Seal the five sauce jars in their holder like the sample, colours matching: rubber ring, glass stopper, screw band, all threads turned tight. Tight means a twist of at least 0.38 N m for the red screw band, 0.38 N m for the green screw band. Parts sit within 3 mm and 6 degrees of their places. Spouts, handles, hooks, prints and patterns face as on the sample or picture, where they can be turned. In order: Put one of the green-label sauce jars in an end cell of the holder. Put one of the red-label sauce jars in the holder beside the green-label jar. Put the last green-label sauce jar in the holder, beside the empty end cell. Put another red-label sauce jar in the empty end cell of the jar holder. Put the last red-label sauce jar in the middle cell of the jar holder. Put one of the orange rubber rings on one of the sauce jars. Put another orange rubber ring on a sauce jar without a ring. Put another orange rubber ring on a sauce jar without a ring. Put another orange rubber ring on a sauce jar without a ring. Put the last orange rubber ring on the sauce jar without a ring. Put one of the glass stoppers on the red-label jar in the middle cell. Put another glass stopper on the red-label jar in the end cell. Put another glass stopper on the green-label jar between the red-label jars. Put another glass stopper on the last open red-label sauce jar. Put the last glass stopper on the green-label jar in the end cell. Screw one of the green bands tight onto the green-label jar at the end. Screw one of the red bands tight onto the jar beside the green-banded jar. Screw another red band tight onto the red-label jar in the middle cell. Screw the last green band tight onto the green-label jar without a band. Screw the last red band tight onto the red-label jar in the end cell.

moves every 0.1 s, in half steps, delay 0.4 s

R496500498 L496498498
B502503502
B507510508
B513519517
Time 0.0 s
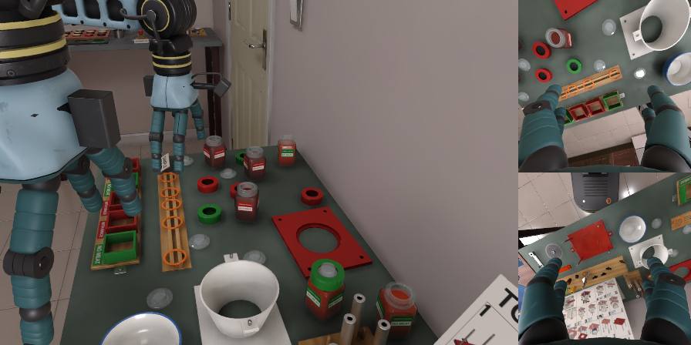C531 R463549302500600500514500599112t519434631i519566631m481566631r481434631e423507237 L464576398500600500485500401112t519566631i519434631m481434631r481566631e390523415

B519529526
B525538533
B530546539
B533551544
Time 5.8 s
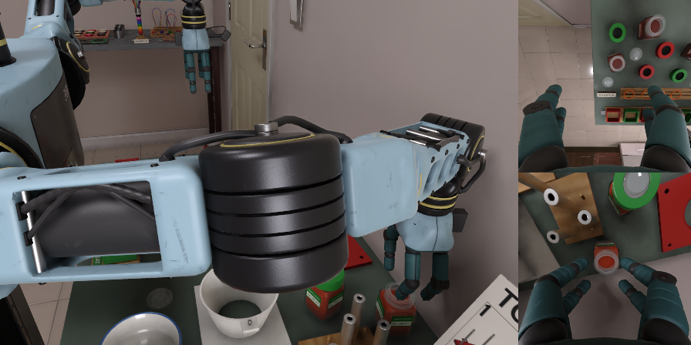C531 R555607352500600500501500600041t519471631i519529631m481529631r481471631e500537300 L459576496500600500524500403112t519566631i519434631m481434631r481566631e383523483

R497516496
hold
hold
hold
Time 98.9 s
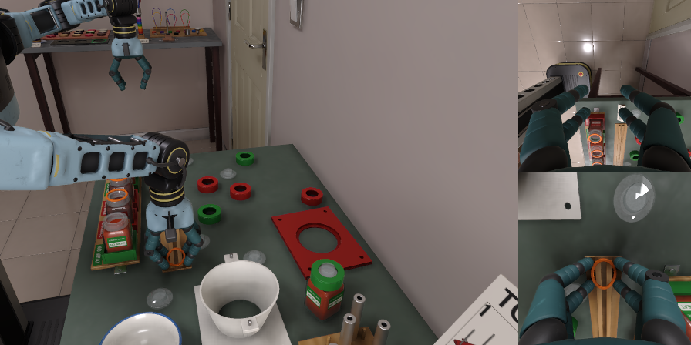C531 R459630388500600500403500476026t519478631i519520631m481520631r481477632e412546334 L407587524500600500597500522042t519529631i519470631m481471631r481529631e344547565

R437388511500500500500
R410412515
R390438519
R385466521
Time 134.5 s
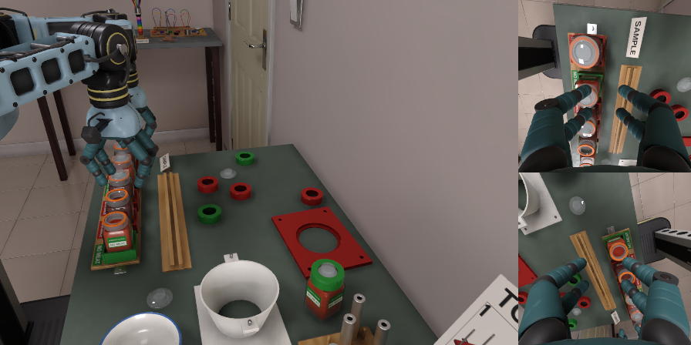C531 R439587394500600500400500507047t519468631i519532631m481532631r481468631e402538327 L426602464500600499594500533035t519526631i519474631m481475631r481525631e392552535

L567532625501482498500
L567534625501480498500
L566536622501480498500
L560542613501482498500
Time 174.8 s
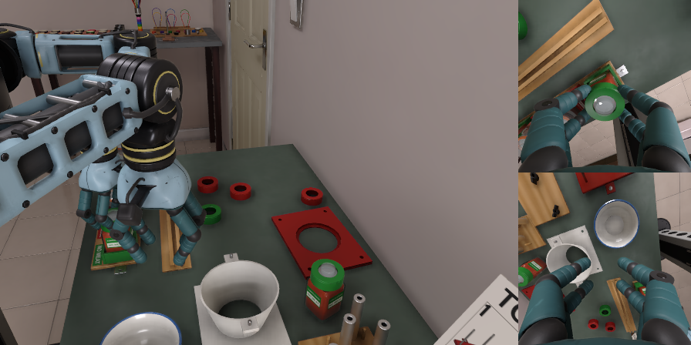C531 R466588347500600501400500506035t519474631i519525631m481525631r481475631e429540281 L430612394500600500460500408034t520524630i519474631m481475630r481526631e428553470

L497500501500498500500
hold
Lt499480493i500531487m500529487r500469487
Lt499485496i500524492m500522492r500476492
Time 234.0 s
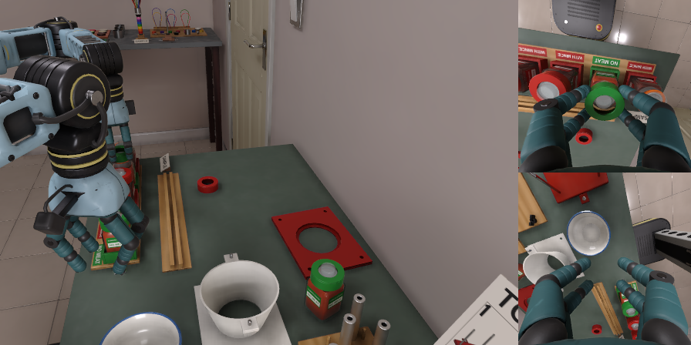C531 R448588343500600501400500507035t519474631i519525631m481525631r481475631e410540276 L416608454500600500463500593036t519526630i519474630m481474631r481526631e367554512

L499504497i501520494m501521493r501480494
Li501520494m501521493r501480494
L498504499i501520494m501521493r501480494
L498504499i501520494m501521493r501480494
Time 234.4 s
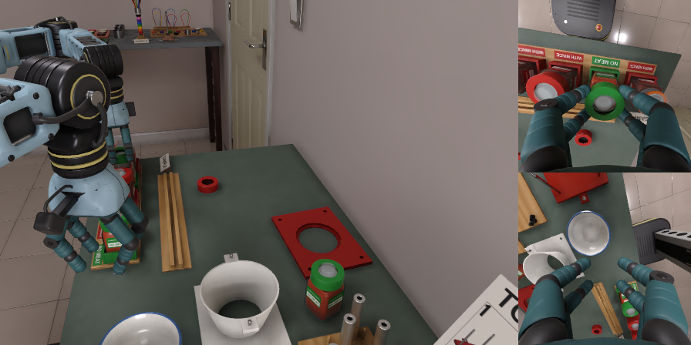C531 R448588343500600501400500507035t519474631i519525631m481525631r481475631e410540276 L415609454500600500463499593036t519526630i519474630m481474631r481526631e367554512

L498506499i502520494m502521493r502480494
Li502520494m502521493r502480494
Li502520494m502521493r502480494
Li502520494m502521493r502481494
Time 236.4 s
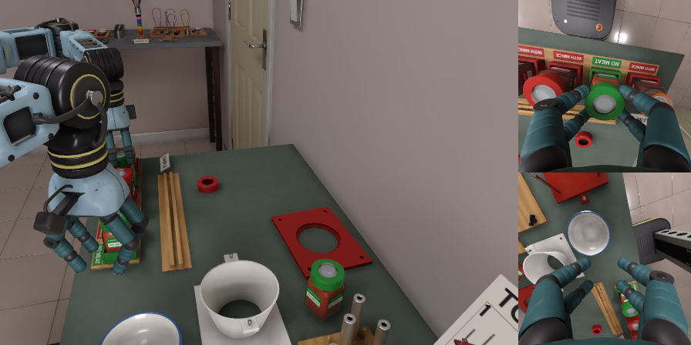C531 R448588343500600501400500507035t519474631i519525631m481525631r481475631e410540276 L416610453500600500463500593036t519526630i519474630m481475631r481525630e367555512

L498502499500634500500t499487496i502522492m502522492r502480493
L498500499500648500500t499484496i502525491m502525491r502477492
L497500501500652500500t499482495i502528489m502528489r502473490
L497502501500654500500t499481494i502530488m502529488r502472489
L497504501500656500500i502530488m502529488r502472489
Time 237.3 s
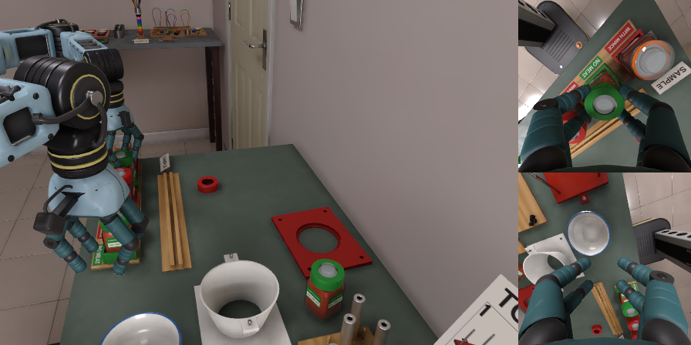C531 R448588343500600501400500507035t519474631i519525631m481525631r481475631e410540276 L416610453500600500568500574035t519525630i519474630m481475630r481525630e367556512

L498502504500656500500
L499502502500656500500
L499504502500654500500
L499502502500654500500
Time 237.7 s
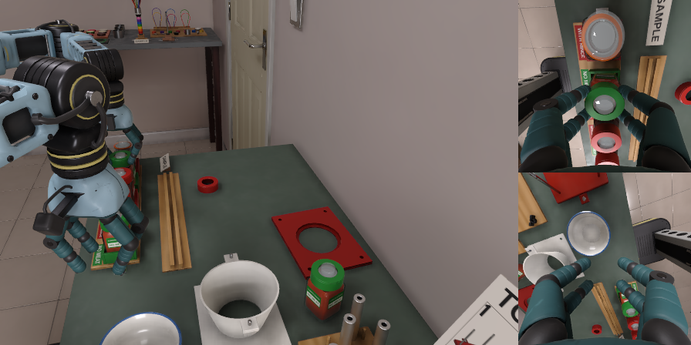C531 R448588343500600501400500507035t519474631i519525631m481525631r481475631e410540276 L416611453500600500600500499035t519525630i519474630m481475630r481524630e367556512

L499502502500656500500
L499504502500656500500
L499504502499656502500
L499502502499656502500
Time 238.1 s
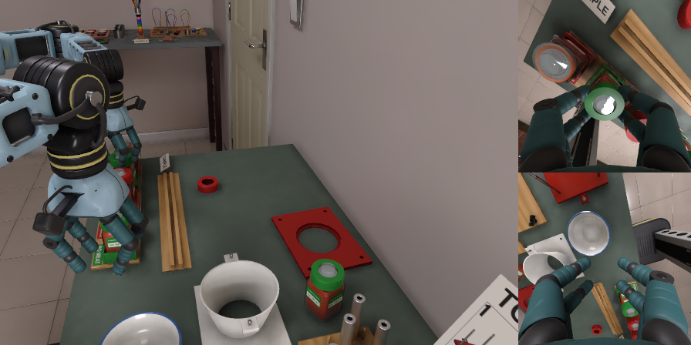C531 R448588343500600501400500507035t519474631i519525631m481525631r481475631e410540276 L415611453500600500567501426035t519525630i519474630m481475631r481524630e367556512

L499502502499656502500
L499502502500656500500
L499504502500656500500
L500502500500656500500
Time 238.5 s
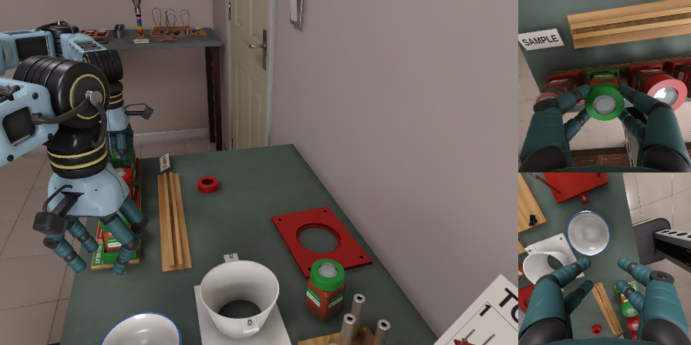C531 R448588343500600501400500507035t519474631i519525631m481525631r481475631e410540276 L415611453500600501491501400035t519525630i519474630m481475631r481524630e367557512

L500502500499656502500
L500502500499656502500
L500504500499656502500
L498504499499654502500
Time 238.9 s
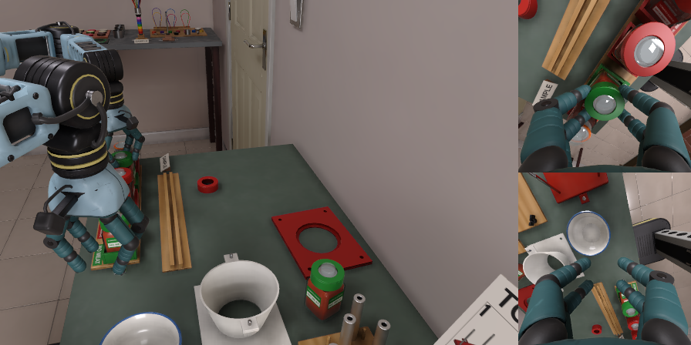C531 R448588343500600501400500507035t519474631i519525631m481525631r481475631e410540276 L415611453500600501427500431035t519525630i519474630m481475631r481525630e367557512

L498504499500638500500
L498502499500596500500
hold
hold
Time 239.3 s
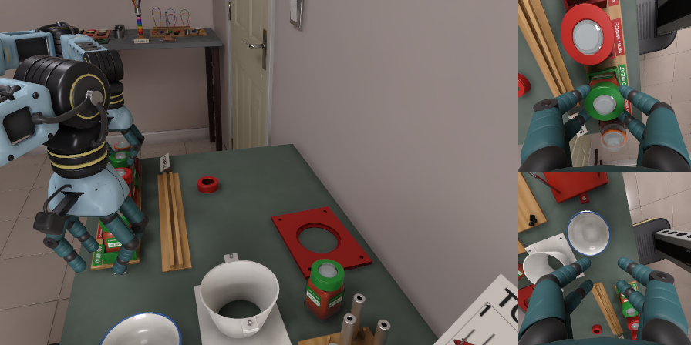C531 R448588343500600501400500507035t519474631i519525631m481525631r481475631e410540276 L416611453500600500402500518035t519525630i519474630m481475631r481525630e367557512

hold
hold
hold
hold
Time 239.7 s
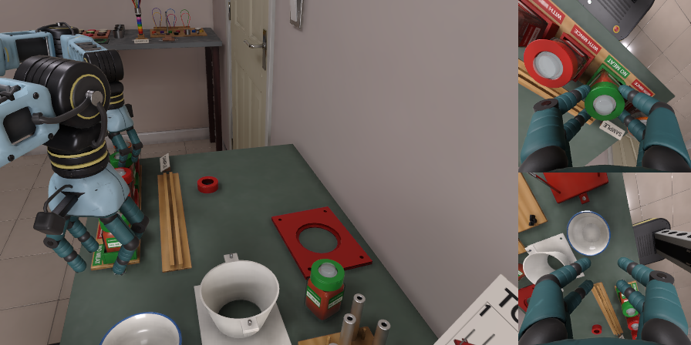C531 R448588343500600501400500507035t519474631i519525631m481525631r481475631e410540276 L416611453500600500422500563035t519525630i519474630m481475631r481525630e367557512

hold
L498502499502484501500t499481494i500528489m500528489r500472489
L498500499502464501500t499492498i500515496m500514496r500486496
L497498501500424500500t499504501i500498500m500498500r500503500
L497498501500390500500t499508501i500492501m500491501r500509501
L497498501500364500500t500508501i500491501m500490501r500509501
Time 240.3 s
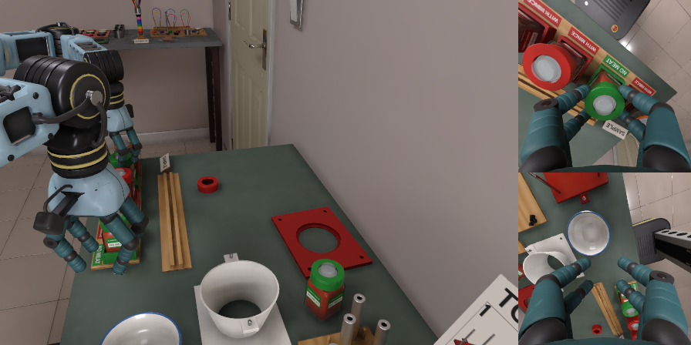C531 R448588343500600501400500507035t519474631i519525631m481525631r481475631e410540276 L416611453500600500424500564035t519525630i519474630m481475631r481525630e367557512

L498498499500350500500t500506500i500492500m500491500r500509500e503498499
L498498499501346498500t500502500i500497500m500497500r500503500
L498498499501344498500
L498498499501344498500t500499500i500501500m500501500r500499500
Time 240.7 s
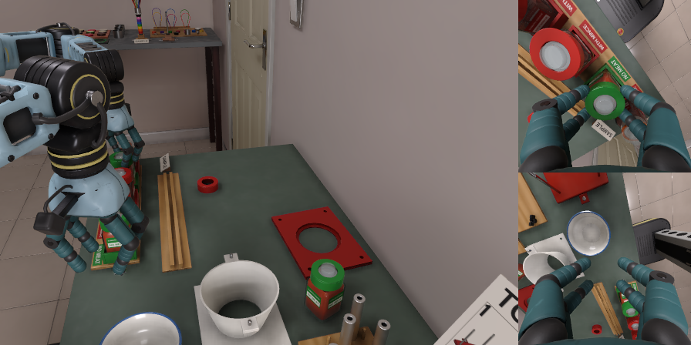C531 R448588343500600501400500507035t519474631i519525631m481525631r481475631e410540276 L416611453500600500405500530045t518531631i519470631m481470631r481530631e367558512

L498500499500344500500
L497500501500344500500
L497500501500344500500e500500500
L497500501501344498500
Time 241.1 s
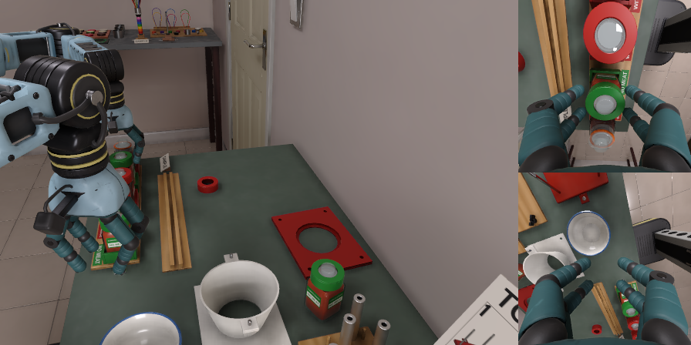C531 R448588343500600501400500507035t519474631i519525631m481525631r481475631e410540276 L416611453500600500413500451054t518535631i519465631m481465631r481535631e367558512

L498498499501344498500
L498500499501346498500
L498500499500346500500
L498500499500344500500
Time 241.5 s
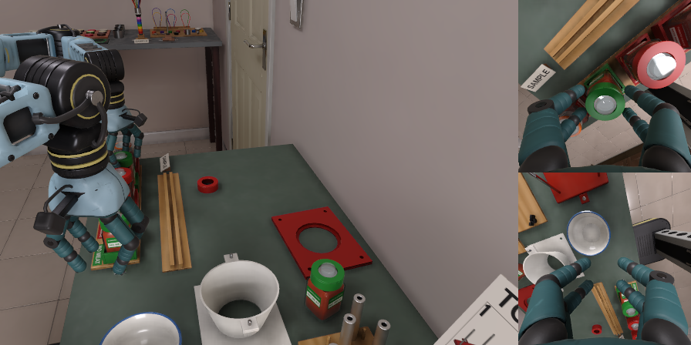C531 R448588343500600501400500507035t519474631i519525631m481525631r481475631e410540276 L416611453499600500477500403053t518534631i519465631m481465631r481535631e367558512

L498498499500344500500e503498499
L497498501500344500500
L497498501503352499500
L497498501500390500500
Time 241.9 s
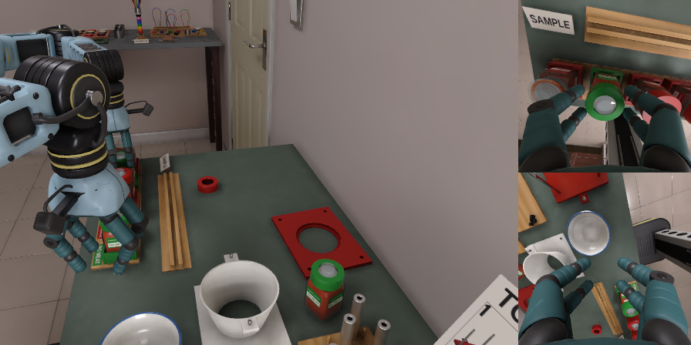C531 R448588343500600501400500507035t519474631i519525631m481525631r481475631e410540276 L416611453500600500556500417053t518534631i519466631m481465631r481535631e367559512

L498500499
L498500499500472500500
hold
hold
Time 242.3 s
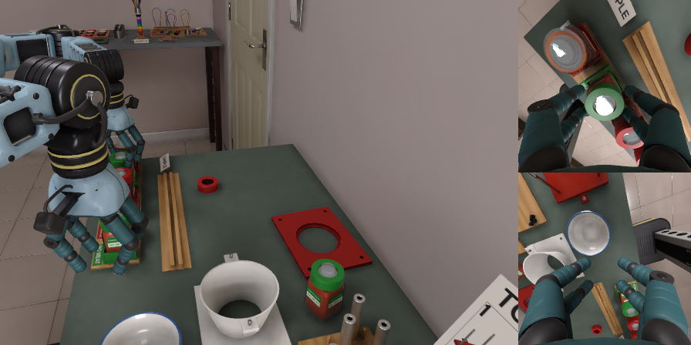C531 R448588343500600501400500507035t519474631i519525631m481525631r481475631e410540276 L415611453500600500599500483053t519534631i519466631m481465631r481535631e367559512

hold
hold
Lt500494500i500506500m500506500r500494500
Lt500488500i500512500m500512500r500488500
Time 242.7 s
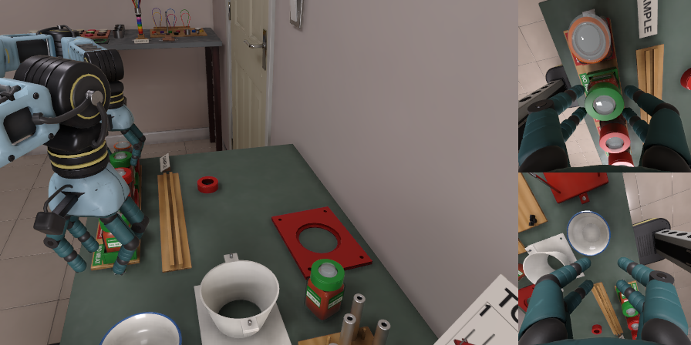C531 R448588343500600501400500507035t519474631i519525631m481525631r481475631e410540276 L416611453500600500600500502053t518534631i519466631m481465631r481535631e367559512

Lt500488500i500512500m500512500r500488500
Lt500495498i500509498m500509498r500491498
Lt500488496i500519494m500519494r500482494
L497502501t500481493i500530488m500531488r500471488
L499502502t500485495i500523492m500524491r500477492
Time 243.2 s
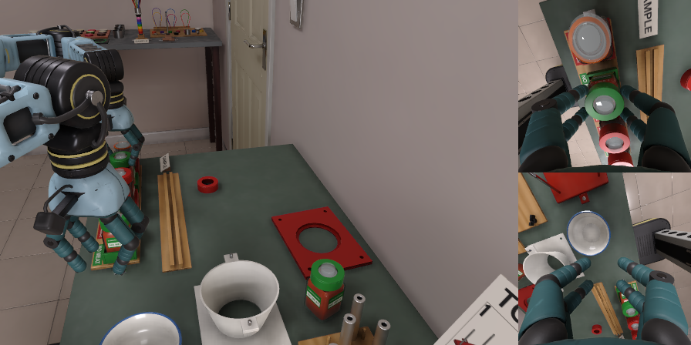C531 R448588343500600501400500507035t519474631i519525631m481525631r481475631e410540276 L416611453500600500600500503038t519526632i519472631m481472632r481527632e367559512

L498504499t500487496i500521493m500522492r500479493
L498504499
L498506499t499486496i500523492m500523492r500478492
Lt499484495i500526490m500526490r500475490
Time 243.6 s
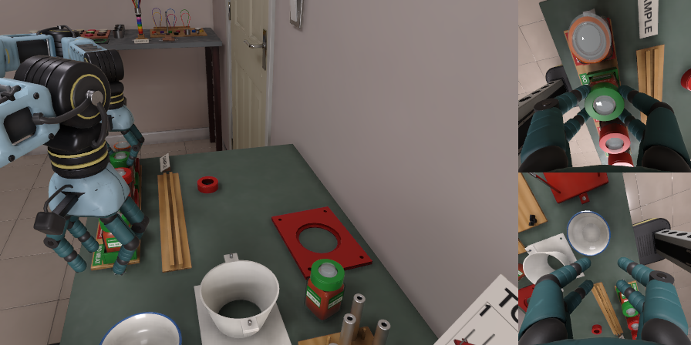C531 R448588343500600501400500507035t519474631i519525631m481525631r481475631e410540276 L415611453500600500600500503035t519525630i519474631m481474631r481526631e367559512

Lt499482494i500529489m500529489r500472489
L498504499500506500500t499481494i500530488m500531488r500470488
L498502499500538500500
L498504499500576500500
L498504499500608500500
L497502501500626500500t500479493i500532487m500532487r500468487
L497504501500632500500
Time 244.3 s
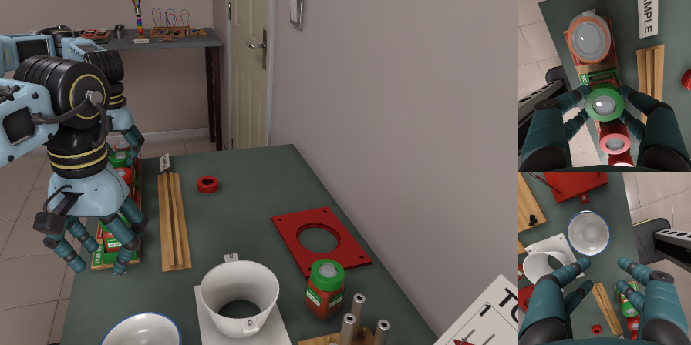C531 R448588343500600501400500507035t519474631i519525631m481525631r481475631e410540276 L415611453500600500600500498034t519525630i519475631m481474631r481525631e367559512

L497504501500634500500
L497502501500634500500
L499502502500634500500
L499504502500634500500
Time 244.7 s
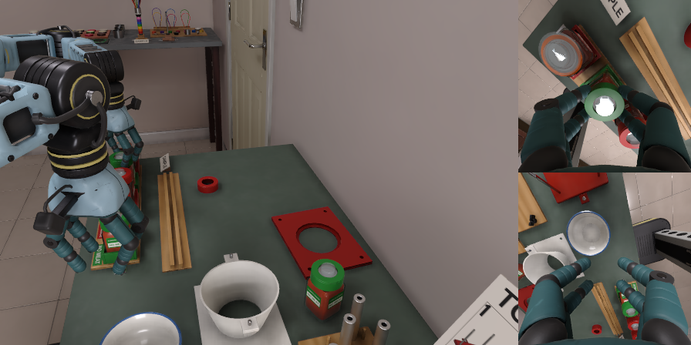C531 R448588343500600501400500507035t519474631i519525631m481525631r481475631e410540276 L416611453500600500582501442034t520525630i519475631m481474631r481525631e367560512

L499504502499634502500
L498504499499634502500
L498504499499634502500
L497502501500628500500
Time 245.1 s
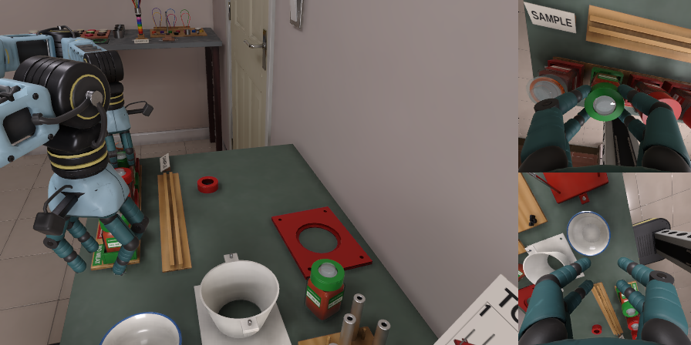C531 R448588343500600501400500507035t519474631i519525631m481525631r481475631e410540276 L416611453500600501525501403034t520525630i519475631m481474631r481525631e367560512

L497504501500618500500
L499504502500602500500
L499504502499588502500
L499502502499572502500
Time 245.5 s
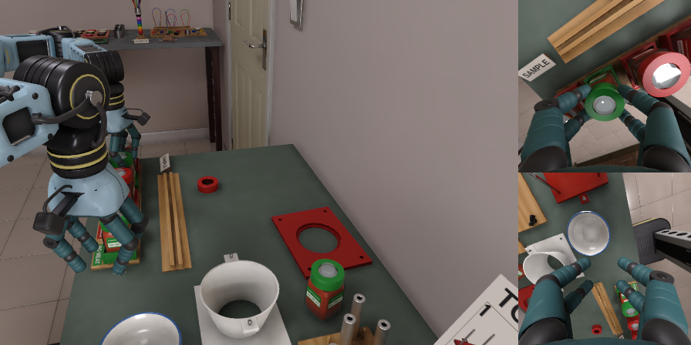C531 R448588343500600501400500507035t519474631i519525631m481525631r481475631e410540276 L415612453500600501457500410034t520525630i519475631m481474631r481525631e367560511

L499502502499560502500
L499504502500552500500
L497504501500550500500
L499504502500548500500
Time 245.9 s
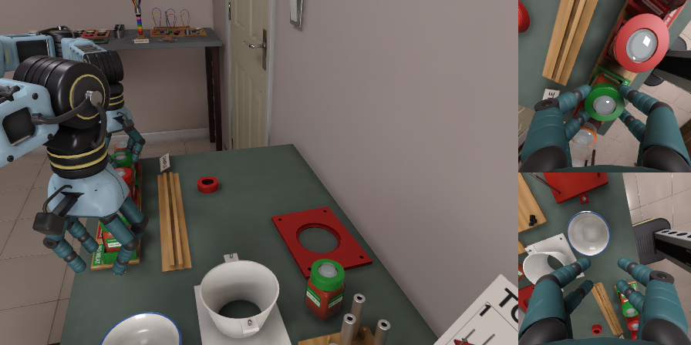C531 R448588343500600501400500507035t519474631i519525631m481525631r481475631e410540276 L415612453500600501419500441034t520525630i519475631m481474631r481525631e367560512

L499504502500548500500
L499504502500548500500
L499504502500548500500
L499504502499548502500
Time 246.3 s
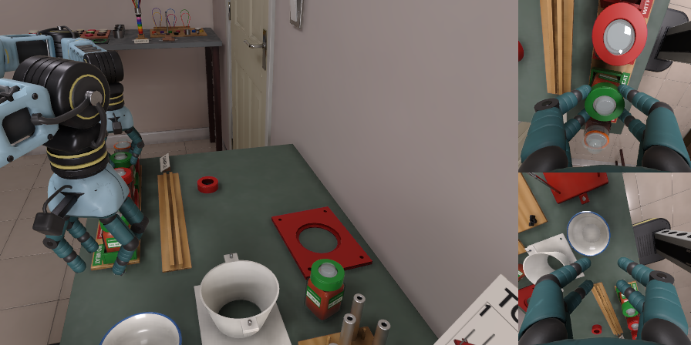C531 R448588343500600501400500507035t519474631i519525631m481525631r481475631e410540276 L416612453500600500406500465034t520525630i519475631m481475631r481525631e367560512

L499504502499546502500
L497504501500538500500
L497504501500530500500
L497504501500524500500
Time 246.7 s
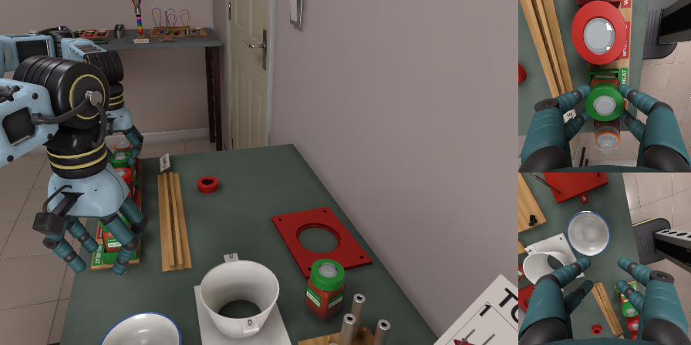C531 R448588343500600501400500507035t519474631i519525631m481525631r481475631e410540276 L416612453500600500401500489034t520525630i519475631m481475631r481525631e367560512

L497504501500520500500
L497500501500498500500
hold
hold
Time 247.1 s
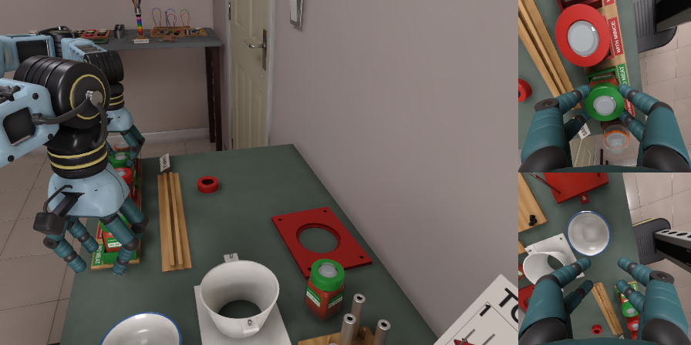C531 R448588343500600501400500507035t519474631i519525631m481525631r481475631e410540276 L416612453500600500400500505034t521524630i519475631m481475631r481525631e367560512

hold
hold
Li500531487r500469487
Li500530488m500530488r500470488
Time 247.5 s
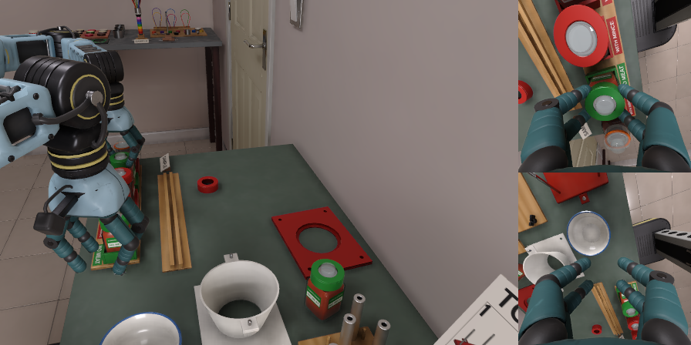C531 R448588343500600501400500507035t519474631i519525631m481525631r481475631e410540276 L416612453500600500400500504034t521525630i519475631m481475631r481525631e366560512

Lt499483495i500527490m500527490r500473490
L498498499t499493498i500514496m500513496r500487496
L498488499t498505501i500498500m500497500r500503500
L497474501t498509501i500492500m500491500r500509500
L506452501500478500500t499509500i500491500m500490500r500509500
L521432502500440500500t499506500i500492500r500508500
L547436503500402500500t500502500i500497500m500497500r500503500
L573458505500372500500
L595486507500356500500t500499500m500501500r500499500
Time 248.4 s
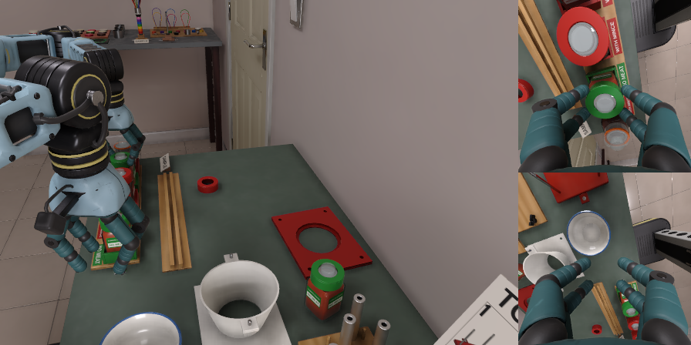C531 R448588343500600500400500507035t519474631i519525631m481525631r481475631e410540276 L416609453500600500400500502048t519533631i519469631m481468631r481532631e367559512

L604508507501348498500e563504469
L607524509501344498500i500501500e563508464
L607532509501344498500e562508461
L607536509501344498500
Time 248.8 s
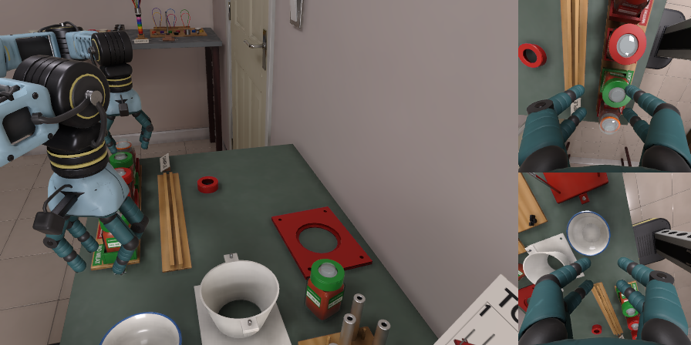C531 R448588343500600500400500507035t519474631i519525631m481525631r481475631e410540276 L425601454499600500416499446053t519535631i519465631m481465631r481535631e374558509

L607538509502344496500
L606542508502344496500
L603548509502344496500
L595552507502352496500
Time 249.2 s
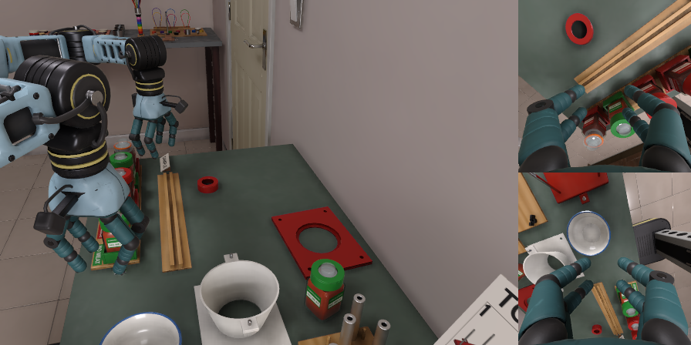C531 R448588343500600500400500507035t519474631i519525631m481525631r481475631e410540276 L442605455499600499482499402052t519534631i519466631m481466631r481534631e384559503

L581556507502368496500
L562552506502398496500
L540546504502434496500
L521536504
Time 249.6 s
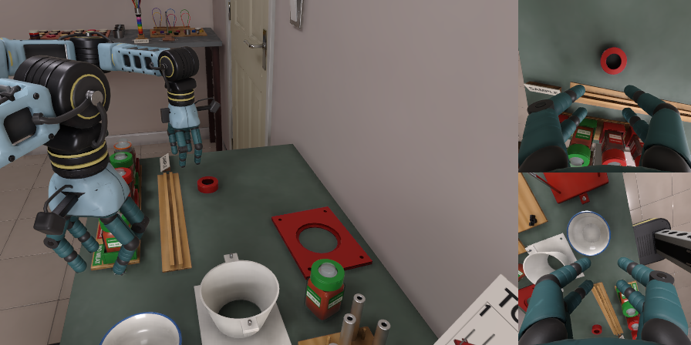C531 R448588343500600500400500507035t519474631i519525631m481525631r481475631e410540276 L457611456499600499552500415052t519534631i519466631m481466631r481534631e391561497

L508522502501486498500
hold
hold
hold
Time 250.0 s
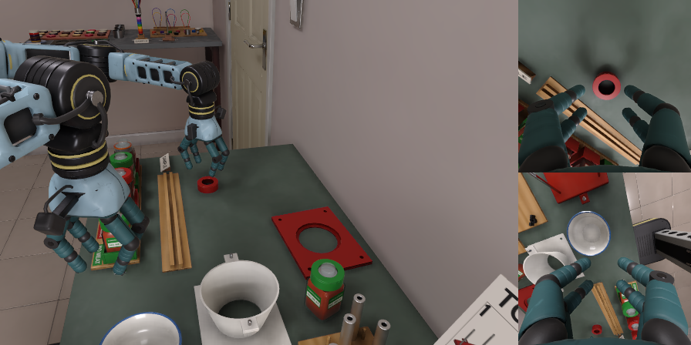C531 R448588343500600501400500507035t519474631i519525631m481525631r481475631e410540276 L467619457500600500589500454052t519534631i519466631m481466631r481534631e397564489

hold
L498516499
L498534499
L498550499
L497554501
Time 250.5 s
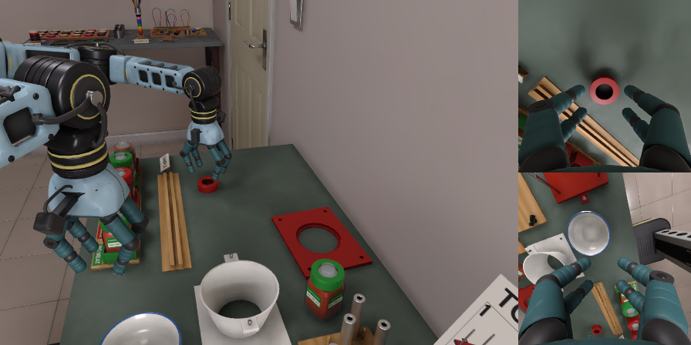C531 R448588343500600501400500507035t519474631i519525631m481525631r481475631e410540276 L467621457500600500590500456052t519534631i519466631m481466631r481534631e397565489

L497542501
L497528501
hold
L497506501
